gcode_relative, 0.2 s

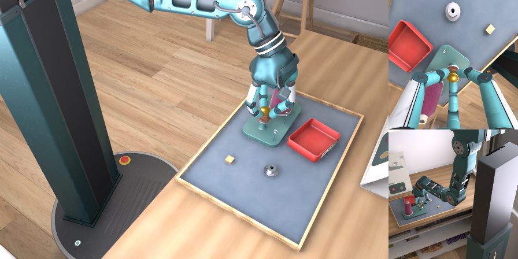R 459 6 846, -1 0 -100, -98 20 0, 17, tips 0 -18 153, 14 8 152, -14 8 152. Base. Camera 473 -587 1368, -21 67 -72, 96 29 -1

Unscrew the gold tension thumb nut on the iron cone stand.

G91 G1 X-0.2 Y-0.3 Z-0.8 A-0.1 B0.1 C-0.7 S3.8
M100 (thumb) 0.0 -10.1 4.6
M100 (index) 9.1 7.0 6.0
M100 (middle) -10.0 8.0 6.0
